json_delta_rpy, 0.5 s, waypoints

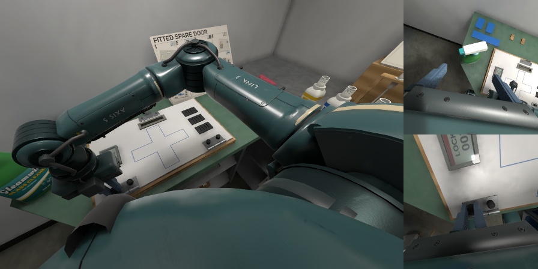R 333 106 35, -1 -1 -100, 3 -100 1, 15. L 396 302 309, 46 7 -88, 14 -99 -1, 105. Base. Head -31 49. Camera 95 -40 418, 56 -34 -76, -52 -86 0

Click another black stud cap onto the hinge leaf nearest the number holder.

{"right": {"position": {"x": 0.8, "y": -0.5, "z": 3.0}, "grip": 0.24}, "left": {"position": {"x": 0.3, "y": -0.1, "z": 0.4}}, "base": {"forward": 0.0, "left": -0.1, "turn_left": 0.0}}
